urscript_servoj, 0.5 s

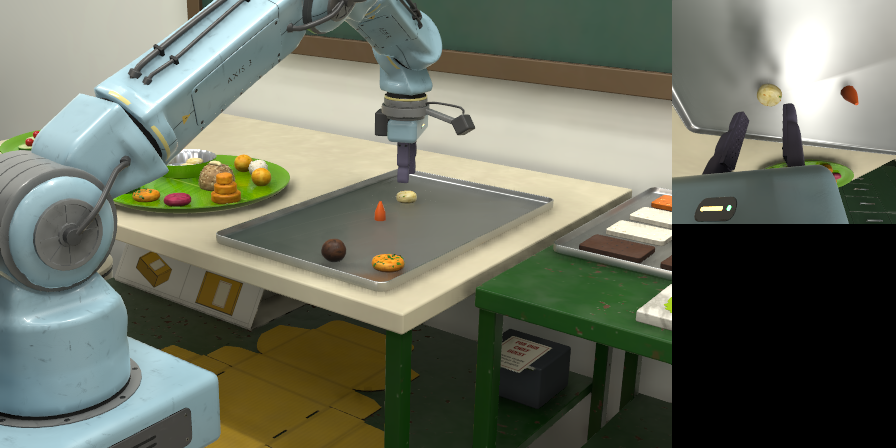R joints 8 56 25 65 -43 75 -119, 711 41 53, 0 0 -100, -91 -41 0, 42. Torso joints 403. Camera -417 -755 435, 73 60 -32, 63 -77 0
servoj([0.1415, 0.9706, 0.4302, 1.1317, -0.7578, 1.3153, -2.0698])
rq_move(106)
set_torso([0.403])

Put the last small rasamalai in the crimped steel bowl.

servoj([0.1407, 0.9829, 0.4290, 1.1362, -0.7577, 1.2961, -2.0587])
